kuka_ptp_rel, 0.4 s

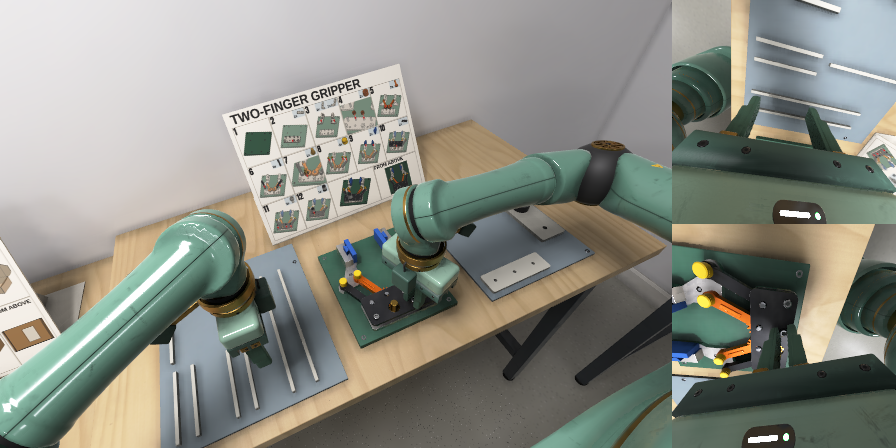R joints 85 17 -82 109 120 -121 -157, 402 -18 47, 0 -1 -100, -94 -33 0, 11. L joints 88 57 -74 122 130 -123 16, 421 248 100, 0 1 -100, 100 -1 0, 64. Torso joints 285. Base. Camera 161 178 556, 67 -20 -72, -39 -92 -10

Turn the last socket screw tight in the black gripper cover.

R: PTP_REL {A1 0.92, A2 0.08, A3 -1.04, A4 -0.24, A5 -0.31, A6 1.61, A7 6.04}
R: GRIP(0.2)
